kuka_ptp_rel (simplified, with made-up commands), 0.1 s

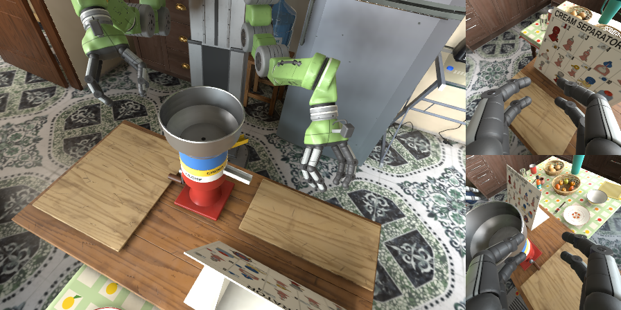R joints -9 9 92 33 62 -115 111, 633 -4 422, 51 49 -71, 63 -77 -8, 60, tips 18 -38 146, 18 38 146, -18 37 146, -18 -39 147. L joints 28 3 76 42 27 -92 118, 646 496 300, 62 33 -71, 47 -88 0, 40, tips 18 28 147, 18 -28 147, -18 -28 147, -18 28 147. Torso joints 729. Base. Camera 1056 337 807, -64 -12 -76, -25 97 5

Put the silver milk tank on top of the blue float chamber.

R: PTP_REL {A1 0.69, A2 -3.43, A3 0.56, A4 2.68, A5 -1.81, A6 1.03, A7 -1.37}
R: GRIP(59.8)
L: PTP_REL {A1 0.02, A2 0.06, A3 -0.06, A4 -0.05, A5 0.01, A6 0.04, A7 -0.03}
L: GRIP(40.0)
